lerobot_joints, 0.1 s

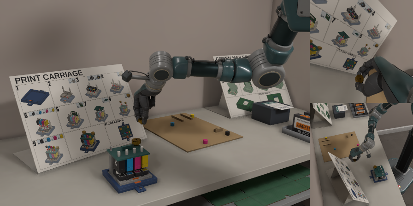R joints 19 31 -35 95 0 -82 73, 545 -227 106, 1 -1 -100, 77 -64 1, 15, tips 15 31 124, 24 61 126, 6 60 125, -10 43 56, -22 42 51. Torso joints 911. Base. Camera 53 692 445, 42 -87 -26, -90 -44 1
{"j1.pos": 19.1, "j2.pos": 30.8, "j3.pos": -34.6, "j4.pos": 95.2, "j5.pos": -0.2, "j6.pos": -82.0, "j7.pos": 73.1, "grip.pos": 16, "thumb_x.pos": 15.2, "thumb_y.pos": 30.9, "thumb_z.pos": 124.1, "index_x.pos": 23.5, "index_y.pos": 61.4, "index_z.pos": 125.5, "middle_x.pos": 6.3, "middle_y.pos": 60.4, "middle_z.pos": 124.9, "ring_x.pos": -10.4, "ring_y.pos": 43.1, "ring_z.pos": 55.8, "little_x.pos": -21.9, "little_y.pos": 41.6, "little_z.pos": 51.0, "t1.pos": 911.2, "forward.pos": 0.0, "left.pos": 0.0, "turn_left.pos": 0.0}

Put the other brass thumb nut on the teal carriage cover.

{"j1.pos": 20.1, "j2.pos": 26.0, "j3.pos": -37.7, "j4.pos": 97.5, "j5.pos": -3.7, "j6.pos": -87.0, "j7.pos": 73.9, "grip.pos": 0, "thumb_x.pos": 17.1, "thumb_y.pos": 50.7, "thumb_z.pos": 117.8, "index_x.pos": 21.6, "index_y.pos": 50.6, "index_z.pos": 122.2, "middle_x.pos": 6.0, "middle_y.pos": 51.5, "middle_z.pos": 120.9, "ring_x.pos": -10.7, "ring_y.pos": 43.5, "ring_z.pos": 55.5, "little_x.pos": -21.4, "little_y.pos": 41.5, "little_z.pos": 51.0, "t1.pos": 911.1, "forward.pos": -0.1, "left.pos": -0.1, "turn_left.pos": 0.0}
